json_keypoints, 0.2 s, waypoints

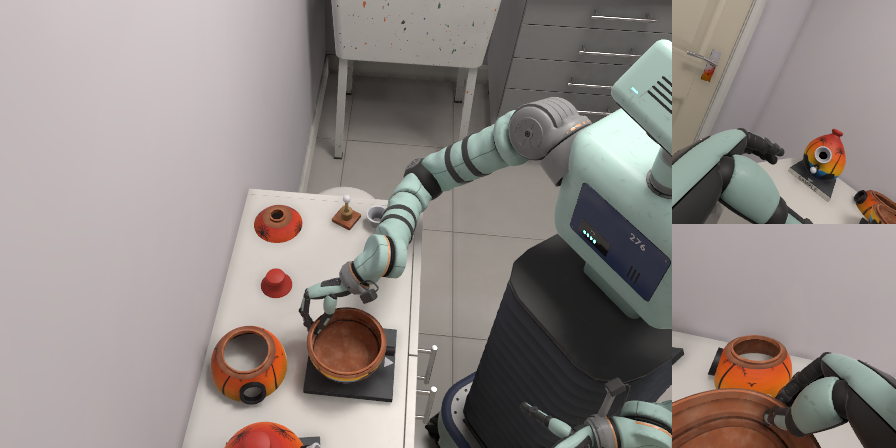R 549 -236 74, 45 36 -82, 65 -76 2, 0, tips 15 32 105, 15 45 103, 3 41 101. L 375 132 147, 50 -83 -26, -87 -48 -11, 81, tips 13 10 103, 18 -89 104, 3 -89 105. Base. Camera 827 334 1188, -31 -54 -78, -87 50 0
{"right": {"points": [494.6, -278.4, 172.7, 542.2, -228.0, 74.2, 555.1, -243.3, 74.7], "thumb": [14.9, 32.4, 105.0], "index": [15.5, 44.6, 103.5], "middle": [3.3, 41.5, 100.6]}, "left": {"points": [315.4, 231.6, 177.8, 331.2, 107.8, 141.0, 418.5, 156.5, 152.3], "thumb": [12.7, 10.3, 103.3], "index": [17.8, -89.0, 104.3], "middle": [3.4, -89.5, 105.3]}, "base": [0.0, 0.0, 0.000]}

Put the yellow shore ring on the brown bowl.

{"right": {"points": [494.7, -278.6, 168.3, 542.1, -227.8, 70.0, 555.0, -243.1, 70.4], "thumb": [18.1, 63.6, 89.0], "index": [17.6, 26.4, 93.4], "middle": [5.3, 26.8, 89.1]}, "left": {"points": [315.3, 231.7, 177.8, 331.2, 107.9, 141.0, 418.5, 156.6, 152.3]}, "base": [-0.1, 0.0, 0.000]}
